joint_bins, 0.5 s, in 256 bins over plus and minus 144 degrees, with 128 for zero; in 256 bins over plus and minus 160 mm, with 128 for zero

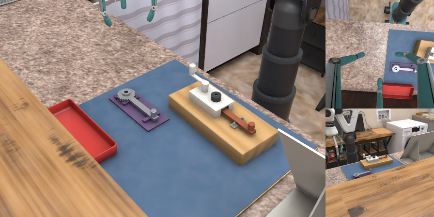R joints 69 60 -64 136 88 -103 8, 426 -228 187, 1 -1 -100, 42 91 0, 107, tips 0 -58 200, 52 30 200, -52 30 200. Torso joints 489. Camera 927 555 636, -47 -60 -64, -78 63 -1

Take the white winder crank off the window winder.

136 112 118 127 128 131 161 92 128 144 128 115 121 128 141 121 128 128
